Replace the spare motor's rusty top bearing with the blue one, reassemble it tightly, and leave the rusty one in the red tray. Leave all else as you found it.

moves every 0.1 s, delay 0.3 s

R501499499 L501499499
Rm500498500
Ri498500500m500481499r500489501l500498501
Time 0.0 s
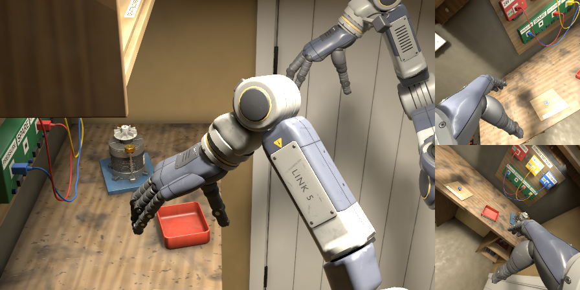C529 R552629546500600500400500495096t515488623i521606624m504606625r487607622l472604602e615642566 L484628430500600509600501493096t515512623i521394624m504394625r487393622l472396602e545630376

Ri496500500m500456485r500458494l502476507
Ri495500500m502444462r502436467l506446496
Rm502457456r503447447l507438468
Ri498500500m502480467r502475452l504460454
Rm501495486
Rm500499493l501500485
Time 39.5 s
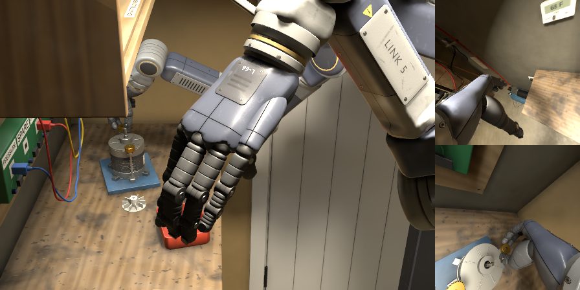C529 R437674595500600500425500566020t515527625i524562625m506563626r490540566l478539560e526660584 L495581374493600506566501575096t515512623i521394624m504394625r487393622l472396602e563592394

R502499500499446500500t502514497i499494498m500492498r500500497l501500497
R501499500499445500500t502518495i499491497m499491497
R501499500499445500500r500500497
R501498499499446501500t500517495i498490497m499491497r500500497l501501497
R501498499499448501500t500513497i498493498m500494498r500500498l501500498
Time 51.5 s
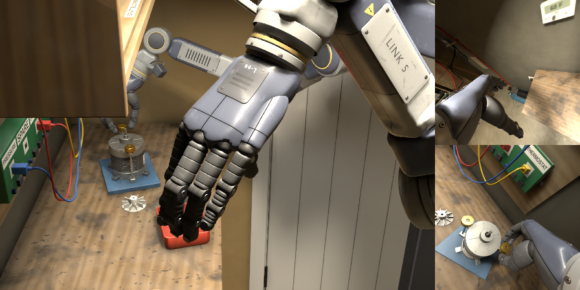C529 R437674595501600500403501475029t516525624i524568626m506568625r490541563l479539557e532652597 L495580374493600506566501575096t515512623i521394624m504394625r487393622l472396602e563592394

R501498499501541500500t500505500i500496500m500496500e480498489
R501498500501525500500t500499500i500496500m500496500
R501499501500501499500i500495500m500501500
R502500501500478499500t501507498i499498499m500498499r500500499l500500499
R502500500500460499500t501515496i499497498m500496498r500500497l501500498
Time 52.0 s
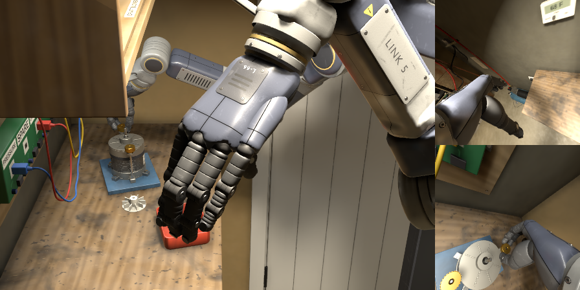C529 R437674595499600499422500562019t515529625i524562625m506564625r490541566l479539560e528656590 L495581374493600505566501575096t515512623i521394624m504394625r487393622l472396602e563592394

R502500500500450500500t502521494i498494497m499492497l501500497e515494516
R502499500500446500500t501518494i499492497r500500497
R501499501499446500500t500517495r500500497l501500497
R500499501499446500500r500500497
R500499500499445501500r500500497l501500498
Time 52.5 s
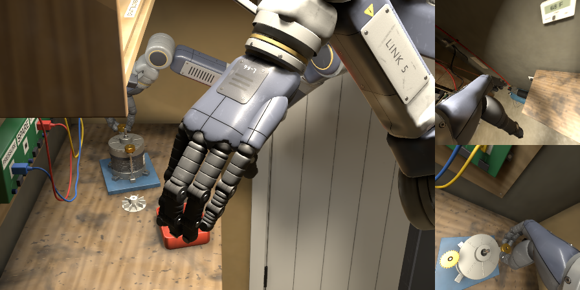C529 R437674595501600500403501523016t516531624i524561625m506563625r490541564l479539558e533656594 L495580374493600506566501575096t515512623i521394624m504394625r487393622l472396602e563592394

R500499500499445501500t499516495r500500497l500500498
R500499500499448501500t499511497i499495499m500496499r500500499
R500499500499458500500t500502500i500499500m500499500r500500501l500500501
R500498499499471500500t500499500i500501500m500501500
R500498499500485501500t499498500i500502500m500502500
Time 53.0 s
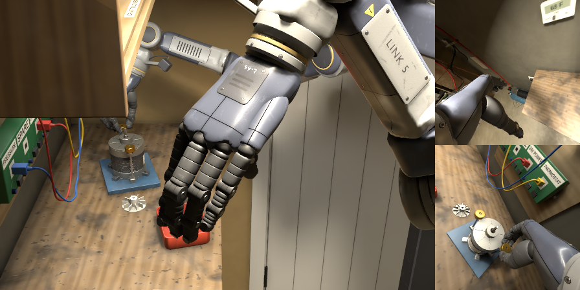C529 R437674595501600501428501430015t517531624i524561625m506562625r490540560l479539554e525643599 L495580374493600506566501575096t515512623i521394624m504394625r487393622l472396602e563592394

Rt499497500i500503500m500504500
Rt499497500i500504500m500504500
hold
Ri500503500r500500501l500500501
Rt499499500i499502500m500501500r500500502l500500502
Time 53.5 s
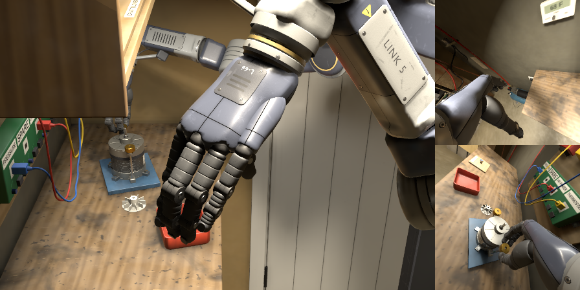C529 R437674595500600501466500406022t517527625i525564625m506565625r490540561l479539555e514633597 L495581375493600505566501575096t515512623i521394624m504394625r487393622l472396602e563592394

R501500499500508500500i499502500m501502500
R501499499500520500500r500500502l500500502e518516507
R502499500500534500500i500501500r500500502l500500502
R503499500500545500500
R502499500500552500500r500500502l500500502
